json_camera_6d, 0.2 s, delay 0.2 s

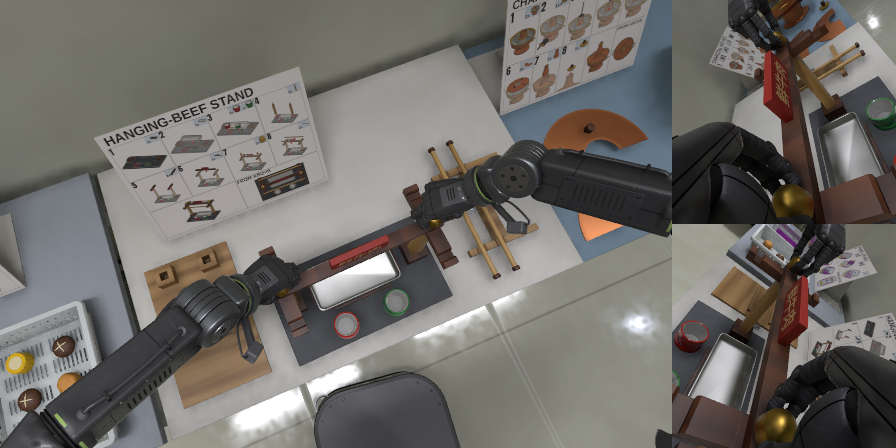R 179 -7 819, 2 28 96, -99 12 -1, 21, tips 12 22 104, 21 55 105, 4 56 105, -8 34 49, -18 33 44. L -95 112 784, 0 29 96, -72 67 -20, 20, tips 15 -22 104, 21 -55 105, 4 -56 105, -8 -35 48, -18 -33 44. Base. Camera 1047, 0 -28 -96
{"right": {"position": [0.179, -0.007, 0.819], "rotation": [0.118, 0.952, -0.283, -0.993, 0.119, -0.014], "gripper": 0.021, "thumb": [0.012, 0.022, 0.104], "index": [0.021, 0.055, 0.105], "middle": [0.004, 0.056, 0.105], "ring": [-0.008, 0.034, 0.049], "little": [-0.018, 0.033, 0.044]}, "left": {"position": [-0.095, 0.112, 0.784], "rotation": [0.696, 0.689, -0.202, -0.718, 0.667, -0.201], "gripper": 0.020, "thumb": [0.015, -0.022, 0.104], "index": [0.021, -0.055, 0.105], "middle": [0.004, -0.056, 0.105], "ring": [-0.008, -0.035, 0.048], "little": [-0.018, -0.033, 0.044]}, "base": [0.000, 0.000, 0.000]}

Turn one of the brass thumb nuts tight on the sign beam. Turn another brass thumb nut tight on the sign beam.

{"right": {"position": [0.178, -0.007, 0.819], "rotation": [-0.380, 0.888, -0.259, -0.925, -0.363, 0.112], "gripper": 0.006, "thumb": [0.016, 0.053, 0.091], "index": [0.018, 0.041, 0.101], "middle": [0.004, 0.040, 0.099], "ring": [-0.008, 0.035, 0.048], "little": [-0.018, 0.034, 0.044]}, "left": {"position": [-0.095, 0.112, 0.784], "rotation": [0.635, 0.741, -0.219, -0.773, 0.608, -0.183], "gripper": 0.005, "thumb": [0.016, -0.053, 0.091], "index": [0.018, -0.041, 0.100], "middle": [0.004, -0.039, 0.098], "ring": [-0.008, -0.036, 0.047], "little": [-0.018, -0.034, 0.043]}, "base": [0.000, 0.000, -0.001]}
